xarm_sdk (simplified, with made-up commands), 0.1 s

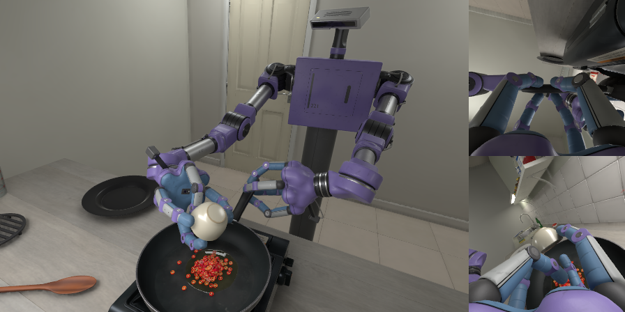R 927 -269 1149, 68 73 7, 24 -13 -96, 1, tips 0 34 122, 41 0 187, 0 55 179, -40 0 187. L 693 -218 1077, -21 -89 -39, 60 20 -78, 28, tips 0 24 178, 24 1 177, -1 -24 177, -25 0 177. Camera 1289 -127 1449, -88 -22 -41, -26 96 5
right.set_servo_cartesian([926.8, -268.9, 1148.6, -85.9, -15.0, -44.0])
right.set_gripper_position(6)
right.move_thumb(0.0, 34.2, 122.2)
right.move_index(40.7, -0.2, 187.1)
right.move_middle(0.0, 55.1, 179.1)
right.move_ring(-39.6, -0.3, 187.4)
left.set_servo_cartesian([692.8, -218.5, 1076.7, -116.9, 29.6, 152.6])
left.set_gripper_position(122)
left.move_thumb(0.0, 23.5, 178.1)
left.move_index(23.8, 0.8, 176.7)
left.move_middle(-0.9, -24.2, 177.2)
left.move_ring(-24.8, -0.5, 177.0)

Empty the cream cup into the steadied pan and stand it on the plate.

right.set_servo_cartesian([926.3, -269.0, 1151.1, -84.4, -15.4, -44.3])
right.move_thumb(0.0, 34.2, 122.3)
right.move_index(31.6, -0.6, 184.8)
right.move_middle(0.0, 55.2, 179.2)
right.move_ring(-30.4, -0.6, 185.0)
left.set_servo_cartesian([692.7, -218.6, 1076.9, -117.2, 29.7, 152.3])
left.set_gripper_position(57)
left.move_thumb(0.0, 13.5, 173.0)
left.move_index(18.5, -2.1, 174.4)
left.move_middle(6.1, -18.2, 174.2)
left.move_ring(-17.9, 7.4, 173.7)
